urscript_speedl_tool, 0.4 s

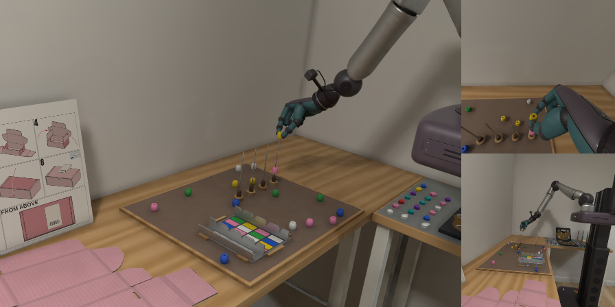R 188 413 1314, -45 87 -22, -44 0 90, 6, tips 17 29 124, 17 56 126, 6 45 63, -10 43 56, -22 42 51. Base. Camera 593, 3 35 94, 100 -9 0

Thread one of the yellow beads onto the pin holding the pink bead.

speedl(in_tool([0.003, -0.002, 0.002, 0.00, 0.00, 0.00]), a=5)
rq_move(255)
set_thumb([0.000, 0.000, 0.000])
set_index([0.000, 0.000, 0.000])
set_middle([0.000, 0.000, 0.000])
set_ring([0.000, 0.000, 0.000])
set_little([0.000, 0.000, 0.000])
set_base([0.000, 0.000, 0.000])
